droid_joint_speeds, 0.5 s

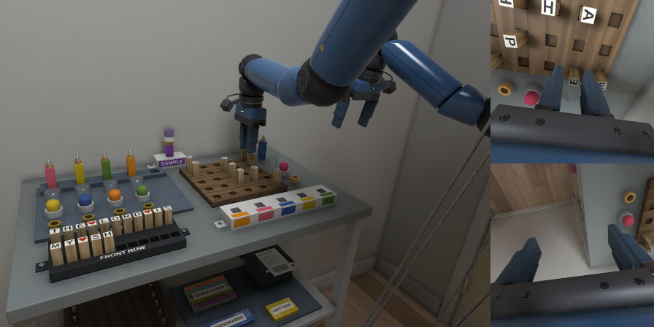R joints -19 5 117 0 -111 19, 456 -86 1028, 17 6 -98, -1 100 6, 94. L joints -7 30 64 0 -93 -82, 606 154 932, 0 0 -100, 100 1 0, 27. Torso joints 808. Base. Camera -182 630 1255, 79 -47 -38, -49 -87 6

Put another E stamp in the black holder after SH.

[0.00, 0.00, 0.00, 0.00, 0.00, 0.00, 0.00, -0.03, 0.06, -0.14, -0.01, 0.07, 0.05, 0.71, 0.000, 0.000, 0.000, 0.000]
